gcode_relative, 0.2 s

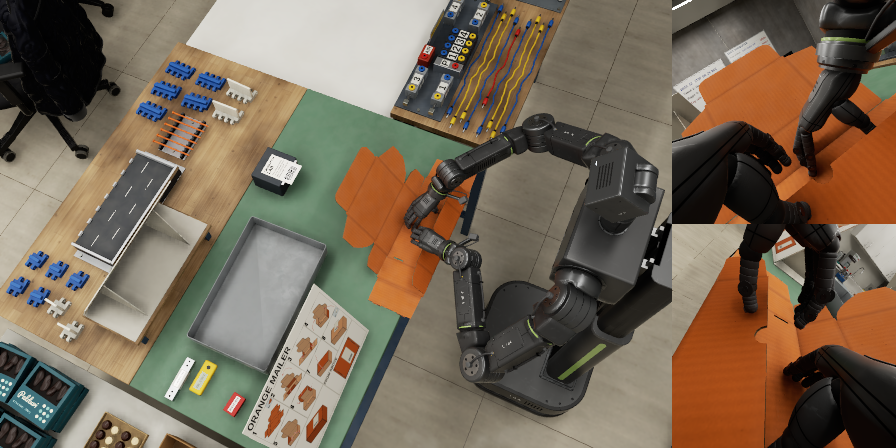R 517 -36 13, 2 3 -100, 47 88 3, 81, tips 12 -11 103, 18 88 105, 3 91 105, -11 90 102, -23 87 86. L 481 38 61, 32 -26 -91, -92 13 -36, 39, tips 14 -14 104, 17 -65 106, 3 -66 106, -10 -66 102, -23 -67 92. Base. Camera 266 788 1853, 25 -34 -91, -90 -44 -8

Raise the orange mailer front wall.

T1 G91 G1 X0.0 Y-0.4 Z0.0 A0.0 B0.0 C0.0 S71.8
T1 M100 (thumb) 0.2 1.0 0.1
T1 M100 (middle) 0.2 -1.4 -0.1
T2 G91 G1 X-13.4 Y8.7 Z6.5 A1.1 B-2.4 C0.8 S30.3
